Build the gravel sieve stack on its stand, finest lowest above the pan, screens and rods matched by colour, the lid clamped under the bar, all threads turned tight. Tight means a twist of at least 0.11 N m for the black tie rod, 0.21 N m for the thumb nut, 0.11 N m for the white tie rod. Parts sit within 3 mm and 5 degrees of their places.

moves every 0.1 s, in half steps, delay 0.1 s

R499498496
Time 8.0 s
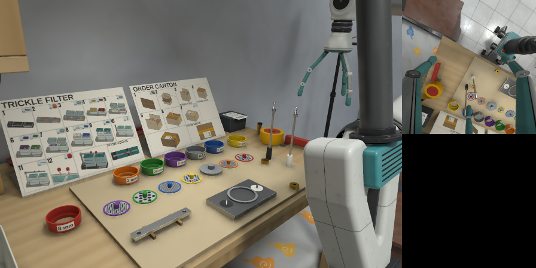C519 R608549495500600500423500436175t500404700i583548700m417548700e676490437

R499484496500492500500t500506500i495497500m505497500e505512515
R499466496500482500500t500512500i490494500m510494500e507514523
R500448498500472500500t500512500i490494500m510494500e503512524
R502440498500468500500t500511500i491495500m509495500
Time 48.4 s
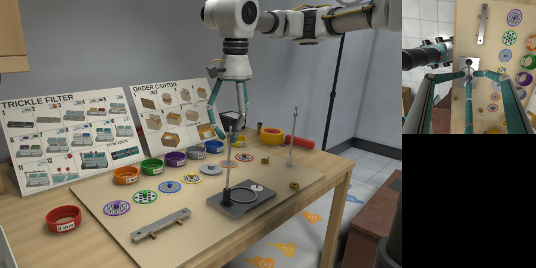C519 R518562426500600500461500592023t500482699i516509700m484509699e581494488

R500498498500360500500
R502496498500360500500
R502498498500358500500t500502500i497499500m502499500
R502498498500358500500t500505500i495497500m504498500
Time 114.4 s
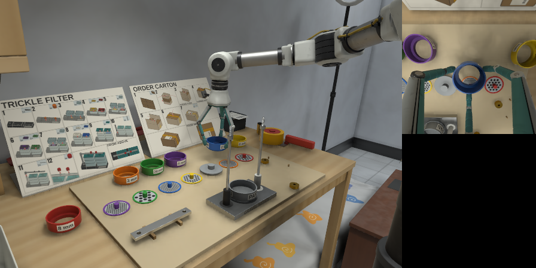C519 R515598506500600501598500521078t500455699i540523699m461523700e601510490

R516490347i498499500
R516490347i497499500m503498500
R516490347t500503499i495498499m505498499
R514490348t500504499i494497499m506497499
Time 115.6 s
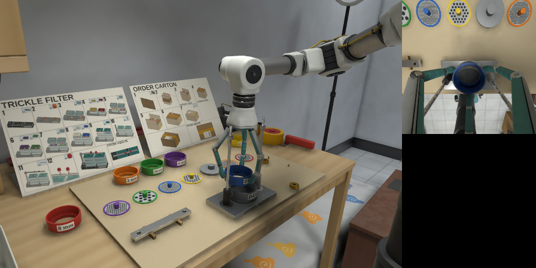C519 R528596440500600500598500521078t500455699i539523699m460523700e602517488

hold
Rm504498500
Rt500502500i496498500
R501498496
R501500496
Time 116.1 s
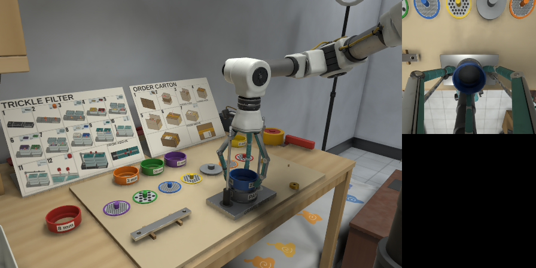C519 R530597438500600500598500521078t500455699i540523700m460523700e603518487

R502508498
R502518498
R502518498t500501500i499499500m501499500
Rt500499500i501500500m499500500
Rt500498500i501501500m499501500
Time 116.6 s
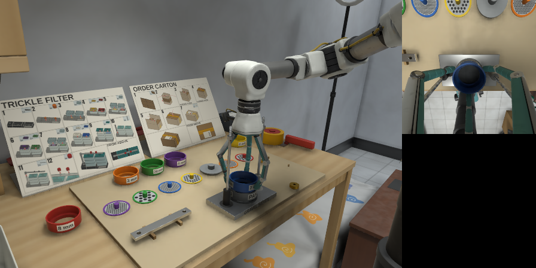C519 R530600438500600500598500521079t500455699i540523700m460523700e603519487

Rt500498500i502501500m498501500
Rt500497500i502502500m498502500
Rt500495500i505503500m495503500
Rm496502500
Rt500497500
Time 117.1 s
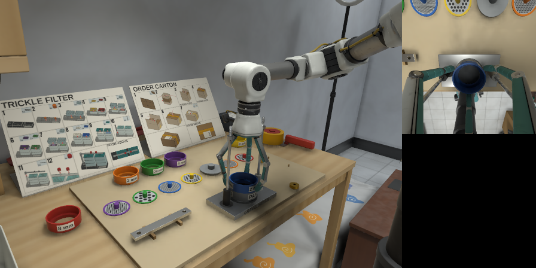C519 R530600438500600500598500521086t500451699i543525700m457525700e603519487

hold
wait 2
R502476498
R498454500t500503500i498499500m503499500
R478438521t500509500i493496500m507496500
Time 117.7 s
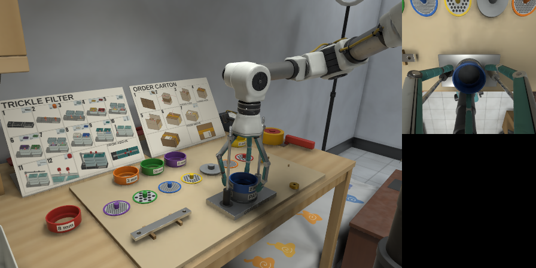C519 R530600438500600500598500521092t500448699i546526700m455526700e603519487

R455438545t500512500i490494500m510494500
R422458564t500512500i490494500m510494500
R396482570t500512500i489494500m511494500
R379508555t500512500i489494500m511494500
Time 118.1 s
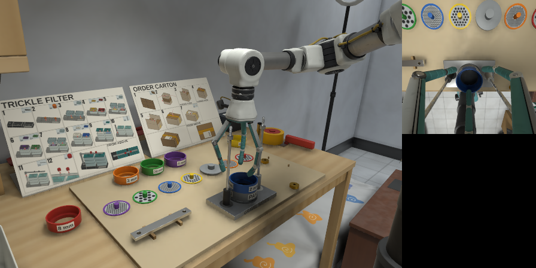C519 R525591444500600500598500521069t500460699i536521700m464520700e601515488

R367524537t500512500i489494500m511494500
R362532522t500512500i489494500m511494500
R359534512t500503500i495497499m504498499
R360536508t500514496i482489494m518490494
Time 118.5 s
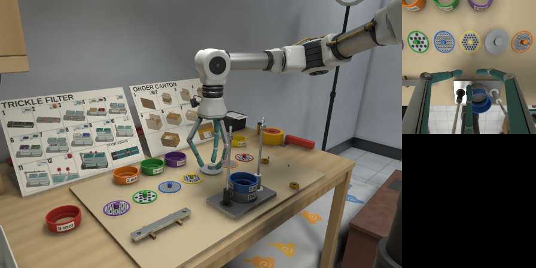C519 R504593451501600499598499521038t500476699i523513700m478513700e586516484

R364534507t500503500i497498500m503498500
R386530504t500508498i490494497m510494497
R413524505t500517495i479488492m520488492
R449512501t500497502i504502502m496502502
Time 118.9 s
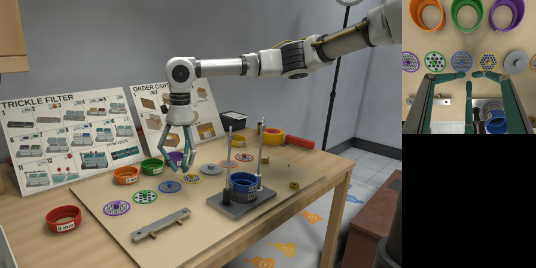C519 R482599453501600499598499521018t500484698i513507698m487507698e568518474

hold
R494500499t500489503
R500498498500498502500
Ri501501500
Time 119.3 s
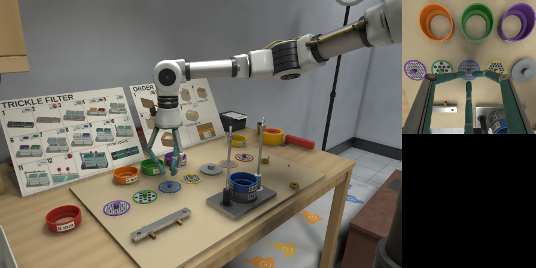C519 R476601454501600500598500521024t500481700i516508699m484509699e563517470

hold
hold
R502510498
R502524498
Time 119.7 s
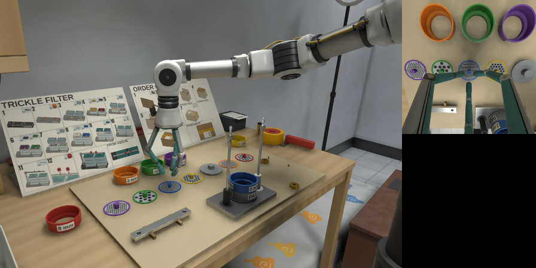C519 R476601454500600500598500522026t500481699i517509700m483509700e563517470

R502542498
R502550498t500502500i497499500m503499500
R502550498t500504500i495498500m505498500
R500542498t500504500
